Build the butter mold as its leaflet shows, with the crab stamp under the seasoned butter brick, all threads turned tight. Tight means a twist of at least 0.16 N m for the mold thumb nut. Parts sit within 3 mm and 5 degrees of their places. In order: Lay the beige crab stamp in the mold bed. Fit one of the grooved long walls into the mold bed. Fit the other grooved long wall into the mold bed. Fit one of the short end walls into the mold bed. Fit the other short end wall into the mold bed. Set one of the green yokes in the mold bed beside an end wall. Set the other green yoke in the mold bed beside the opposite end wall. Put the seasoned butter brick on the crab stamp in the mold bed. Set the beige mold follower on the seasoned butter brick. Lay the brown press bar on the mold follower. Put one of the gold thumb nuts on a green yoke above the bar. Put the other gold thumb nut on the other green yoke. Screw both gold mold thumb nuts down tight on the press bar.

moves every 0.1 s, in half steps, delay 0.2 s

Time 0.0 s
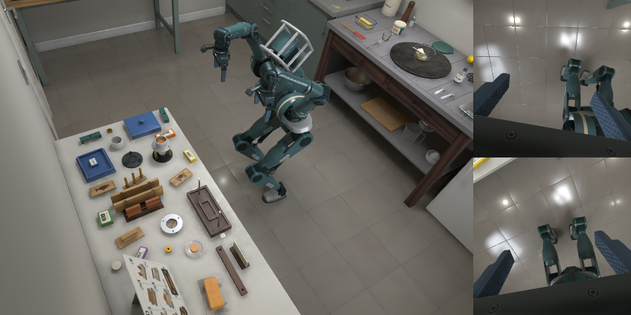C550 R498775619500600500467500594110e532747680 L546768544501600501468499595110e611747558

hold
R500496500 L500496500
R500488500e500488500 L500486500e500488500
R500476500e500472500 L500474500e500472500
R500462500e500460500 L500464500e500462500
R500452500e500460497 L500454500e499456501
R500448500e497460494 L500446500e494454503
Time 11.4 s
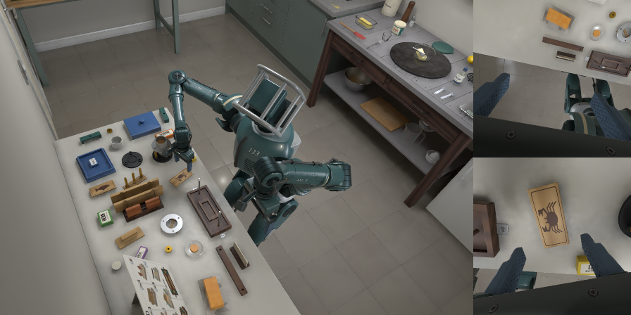C550 R459841517500600500425500566076e448768589 L530728385500600501450499587110e590708412

hold
hold
hold
hold
R496528498500500500497
R493554495500500500488
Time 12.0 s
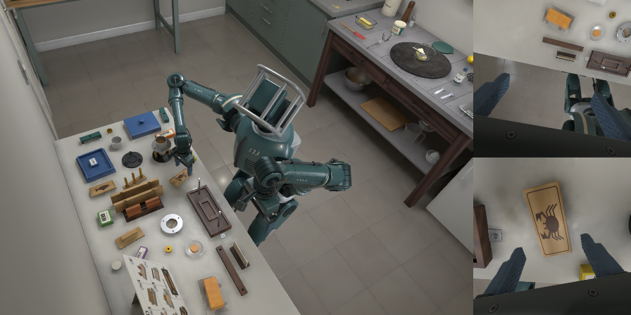C550 R459847517500600500425500566076e447771588 L530728385500600501450499587110e590708412

R494560497
R499548499
R501526501
hold
R500500500
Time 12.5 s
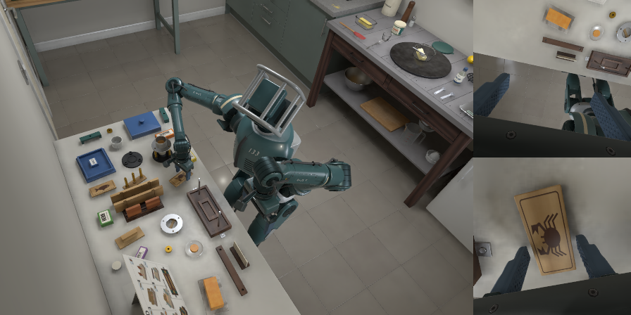C550 R458858517500600500425500567064e446776585 L530728385500600501450499587110e590708412

R500500500500500500476
hold
hold
hold
hold
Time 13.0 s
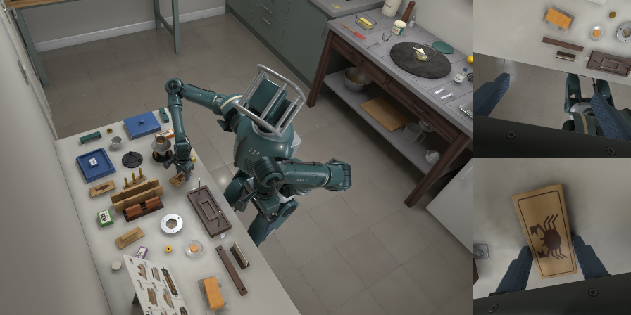C550 R458859517500600500425500567053e446776585 L530728385500600501450499587110e590708412

hold
R499456499
R499410499e510460520 Le501500501
R499388499e512452519
R501392499500502500500e512458516
R505394490500510500500e506462503
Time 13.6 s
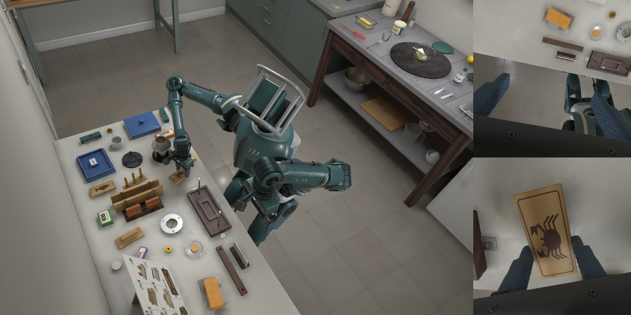C550 R458849517500600500425500567052e447772588 L530728385500600501450499587110e590708412

R512400481500520500500e498458486
R524412461501538499500
R536430445501554499500
R544456435500566500500
R546480431500570500500e476462411
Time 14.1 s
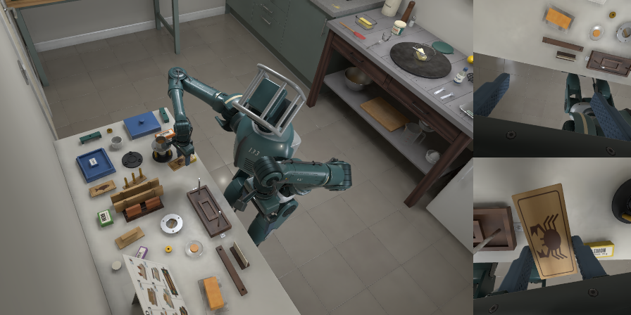C550 R461822513500600500437500577052e447761586 L530728386500600501450499587110e591707412

R546494431499570499500e483464407
R547498433499572499500
R546500431499572501500
R546502431499572501500
R547500430499572501500
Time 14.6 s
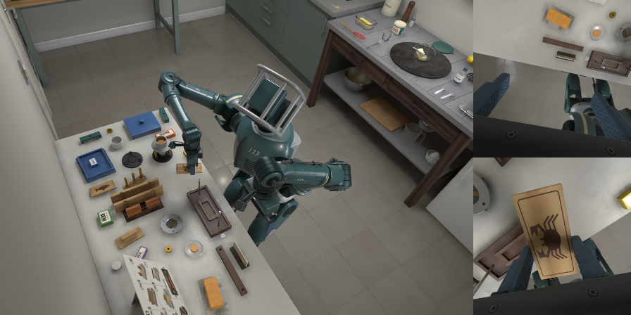C550 R474816495500600500495500600052e441750561 L530728385500600501450499587110e590708412

R547500433500572500500e516474407
R548502431499572499500e524470410
R546504431497572500500e528478415
R544514433499570501500
R539522442500560500500
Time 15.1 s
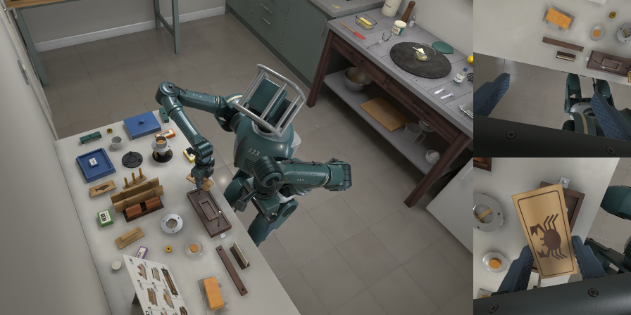C550 R487816476500600500557500582052e444744536 L530728385500600501450500587110e591708412

R523518466500536500500
hold
R500500500
hold
R500504500
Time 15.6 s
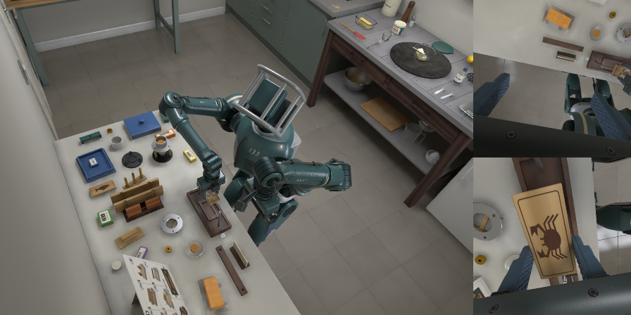C550 R495820464500600500586500551052e450743520 L530728385500600501450499587110e590708412

R501534501
R501564501
R503578503
R503580503499500499500
R503582503e501540475
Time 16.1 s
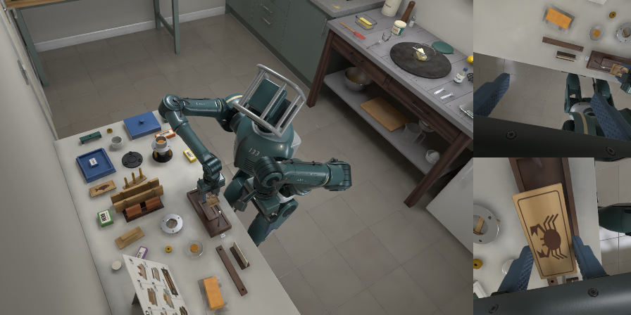C550 R495827464500600500586500551052e449746518 L530728385500600501450499587110e590708412

R501576501
R503546500
hold
hold
hold
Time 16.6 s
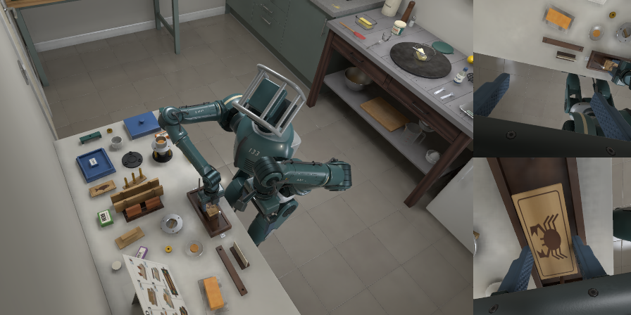C550 R495846465501600500586500551052e449756513 L530728385500600501450499587110e591708412

hold
R499508499
R499516499
R499522499
R500524500
R500524500
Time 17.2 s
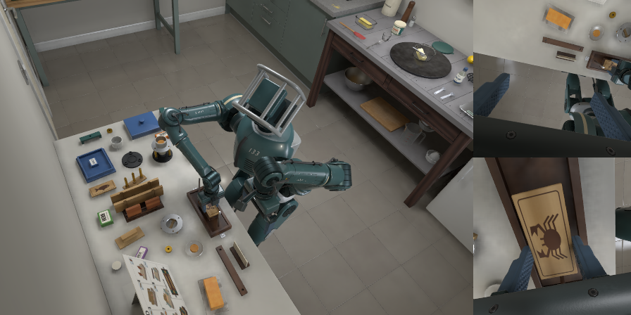C550 R495848464500600500586500551052e449757512 L530728385500600501450499587110e591708412

R500520500
R500512500
hold
hold
R500500500501500501510
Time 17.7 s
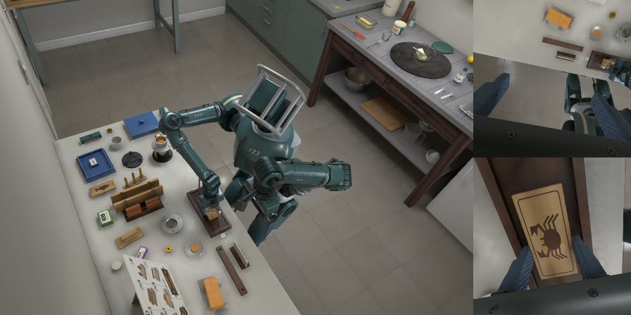C550 R495853464500600500586500551052e449761511 L530728385500600501450499587110e591708412

R500500500501500501508
R500500500500500500500
hold
hold
hold
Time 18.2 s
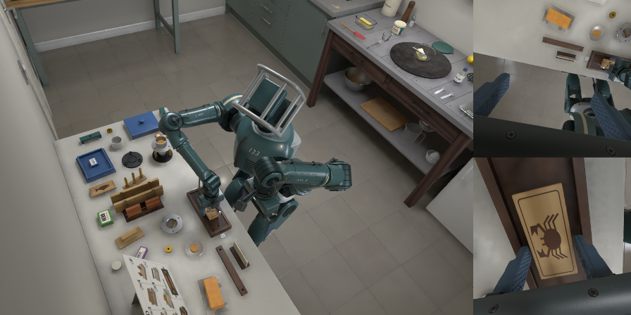C550 R495853464500600500586500551060e449761510 L530728385500600501450499587110e591708412

R500456500
R497412500
R493394501500498500500
R487396504500492500497
R467402508500482500500
R447416516501472499497
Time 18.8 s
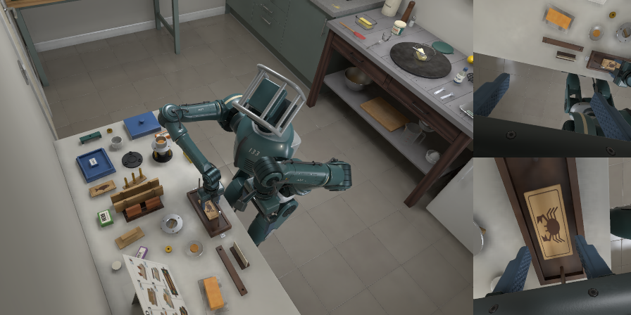C550 R495838465500600500586500551060e448752515 L530728385500600501450499587110e591708412

R430442521501462499500
R421470523500456500497e481498569
R415488526501454501500
R415496526501454501496
R417500525500454500500
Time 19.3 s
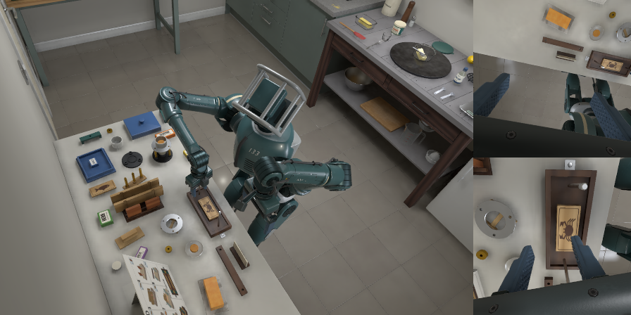C550 R480819469501600499568500573051e444746533 L530728385500600501450499587110e591708412

R414502524500454500497
R414502524500454500500
R417502525501454501497
R415500526501452501500
R415500526500452500496
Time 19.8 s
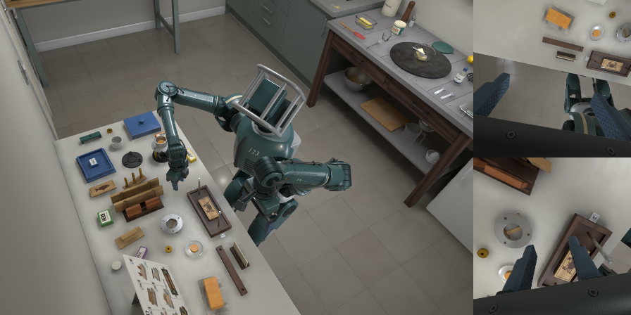C550 R457819476501600500532500595044e440751548 L530728385500600501450499587110e590708412

R417500525500454500500
R417500525499454501497e500506524
R417502525500454503500e499510517
R417506525501454501497e498516513
R417520525500454500500e497518506
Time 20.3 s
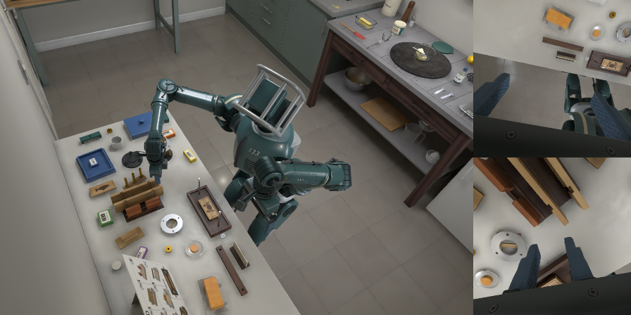C550 R434819482501600500489500599034e439755557 L530728385500600501450499587110e590708412

R423536522500456500500e496524501
R444558519501468501500e494532497
R467568511501480501500e495532494
R484546504
R497516500
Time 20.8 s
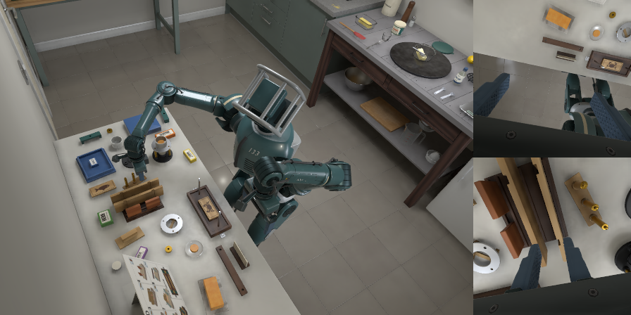C550 R414827488501600500453500588031e438762558 L530728385500600501450499587110e591708412

R500502500499500501500
hold
hold
R500526497500500500497
R500552497500500500495
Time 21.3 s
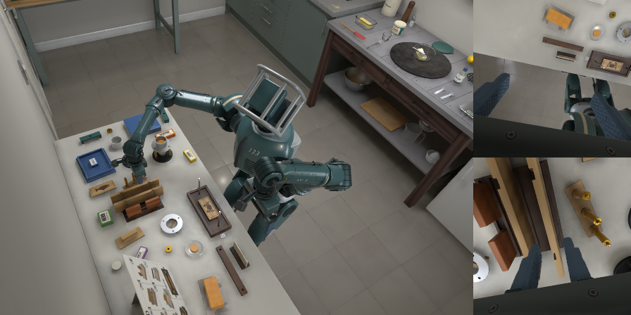C550 R412833489500600500450500586031e438764558 L530728385500600501450499587110e591708412

R499558499
R497548500500500500497
R500544500
R501538499
R500524500
